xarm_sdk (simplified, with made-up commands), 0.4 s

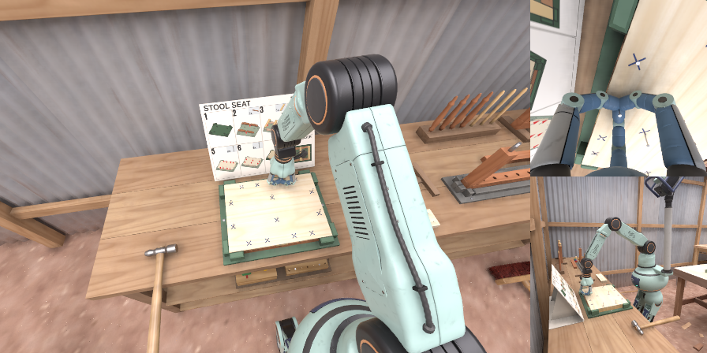R 524 54 819, 2 0 -100, -98 17 -1, 0, tips 0 -5 130, 4 3 130, -6 4 130. Base. Head -10 54. Camera 39 197 1552, 58 -10 -81, -17 -99 0
arm.set_servo_cartesian([523.8, 54.1, 818.8, -179.2, 0.3, -100.0])
arm.set_gripper_position(0)
arm.move_thumb(0.0, -4.9, 130.0)
arm.move_index(4.2, 3.5, 130.3)
arm.move_middle(-6.1, 3.7, 130.0)
base.move(0.0, 0.0, 0.0)
head.move(-9.7, 54.3)

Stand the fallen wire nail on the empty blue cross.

arm.set_servo_cartesian([523.8, 54.1, 818.7, -179.5, 0.2, -100.0])
arm.set_gripper_position(96)
arm.move_thumb(0.0, 11.1, 117.5)
arm.move_index(-17.3, -10.1, 108.0)
arm.move_middle(16.1, -8.7, 108.1)
base.move(0.0, -0.1, 0.0)
